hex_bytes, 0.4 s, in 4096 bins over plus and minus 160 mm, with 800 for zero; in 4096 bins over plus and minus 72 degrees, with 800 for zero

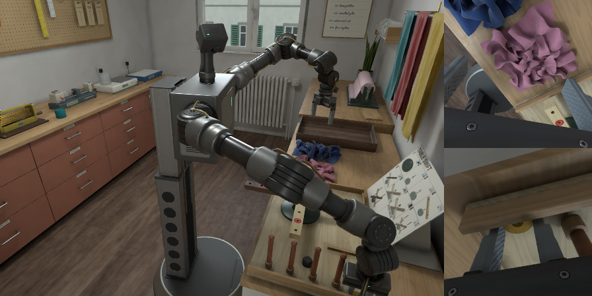R 402 762 554, 9 97 23, -93 0 37, 32. L 507 517 1361, 0 100 0, 42 0 -91, 110. Base. Camera 789, 0 45 89, 100 0 0

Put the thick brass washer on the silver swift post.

6D78414FC800800800CAF800800800800800800000800800800
